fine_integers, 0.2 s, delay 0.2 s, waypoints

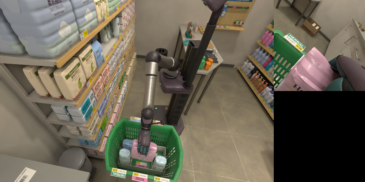R 306 612 844, 5 11 -99, 10 99 11, 52, tips 16 17 125, 20 90 128, 4 78 126, -13 85 122, -28 86 109. Base. Camera 381 964 1702, -1 -72 -69, -100 0 2
30635,61224,84418,1522,30883,1711,5173,1592,1730,12459,2027,8991,12823,379,7815,12562,-1262,8490,12158,-2785,8557,10888,0,0,0

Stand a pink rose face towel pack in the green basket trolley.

30675,61210,83922,1542,30826,1640,3622,1593,3492,12142,2045,9077,12727,393,7263,12383,-1254,8375,12156,-2788,8543,10891,23,-20,6
